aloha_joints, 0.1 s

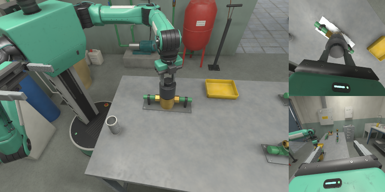R joints 35 30 9 143 -126 82 8, 511 -240 431, 86 50 -7, 50 -86 10, 110. L joints 88 29 -82 78 -94 97 -167, 693 165 188, 0 1 -100, 57 82 1, 46. Torso joints 657. Base. Camera 937 -292 673, -44 50 -75, 81 58 -9
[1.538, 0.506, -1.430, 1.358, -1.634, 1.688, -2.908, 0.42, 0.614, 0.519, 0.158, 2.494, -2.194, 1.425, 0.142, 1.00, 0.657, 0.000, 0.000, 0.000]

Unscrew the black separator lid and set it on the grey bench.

[1.535, 0.505, -1.426, 1.360, -1.635, 1.692, -2.706, 0.32, 0.614, 0.520, 0.159, 2.494, -2.193, 1.426, 0.142, 1.00, 0.657, 0.000, 0.000, 0.000]
